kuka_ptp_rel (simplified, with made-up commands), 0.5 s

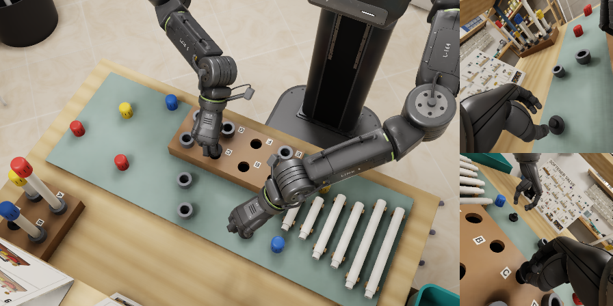R joints 51 48 -62 114 38 -73 51, 525 -160 97, 0 0 -100, 98 18 0, 10, tips 13 27 104, 20 50 105, 5 49 105, -9 35 47, -18 35 42. L joints 80 13 -95 57 82 -42 5, 662 -5 91, 0 0 -100, -75 66 0, 28, tips 13 -19 105, 20 -60 106, 5 -59 105, -9 -34 56, -18 -33 50. Torso joints 739. Base. Camera 996 155 1155, -40 -23 -89, -45 89 -3

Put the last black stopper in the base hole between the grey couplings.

R: PTP_REL {A1 -0.78, A2 0.07, A3 -0.22, A4 -0.30, A5 -0.73, A6 0.81, A7 0.07}
R: GRIP(0.0)
L: PTP_REL {A1 -4.44, A2 -2.26, A3 0.32, A4 -5.16, A5 -0.53, A6 3.22, A7 -3.30}
L: GRIP(24.7)
L: SET_thumb({thumb_x 0.0, thumb_y -2.4, thumb_z -0.2})
L: SET_index({index_x -0.3, index_y 4.6, index_z 0.6})
L: SET_middle({middle_x 0.0, middle_y 2.2, middle_z -0.1})
